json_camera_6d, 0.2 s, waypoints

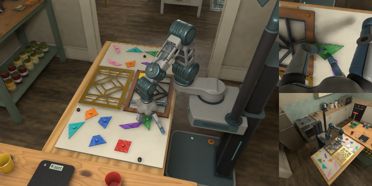R 40 132 1291, 3 63 77, -77 51 -39, 26, tips 0 -23 157, 124 0 138, 0 23 157, -124 0 138. Base. Camera 1894, 0 -72 -70
{"arm": {"position": [0.040, 0.132, 1.291], "rotation": [0.640, 0.583, -0.501, -0.768, 0.510, -0.387], "gripper": 0.026, "thumb": [0.000, -0.023, 0.157], "index": [0.124, 0.000, 0.138], "middle": [0.000, 0.023, 0.157], "ring": [-0.124, 0.000, 0.138]}, "base": [0.000, 0.000, 0.000]}

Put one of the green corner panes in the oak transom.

{"arm": {"position": [0.040, 0.139, 1.302], "rotation": [0.638, 0.586, -0.499, -0.769, 0.507, -0.389], "gripper": 0.026, "thumb": [0.000, -0.022, 0.157], "index": [0.124, 0.000, 0.138], "middle": [0.000, 0.022, 0.157], "ring": [-0.124, 0.000, 0.138]}, "base": [0.000, 0.000, 0.000]}
